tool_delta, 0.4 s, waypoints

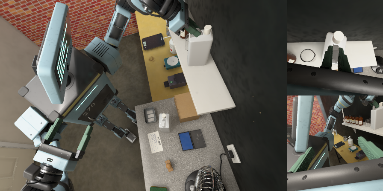R -324 389 99, 25 9 96, 97 5 -25, 110. L 111 410 440, 67 74 -6, -10 0 -100, 13. Camera 954, -20 89 42, 97 22 0

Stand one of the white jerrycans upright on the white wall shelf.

R500500500 L500500501500499500519
